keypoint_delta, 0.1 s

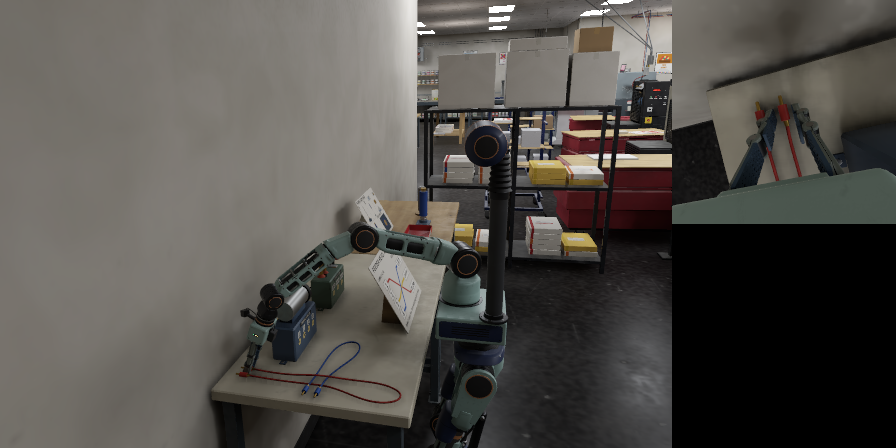R -332 935 1577, -35 93 10, 27 -1 96, 30. Base. Camera 1819, -1 27 96, 100 4 0

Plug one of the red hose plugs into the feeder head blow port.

R499503500501500496503500504 B500500500
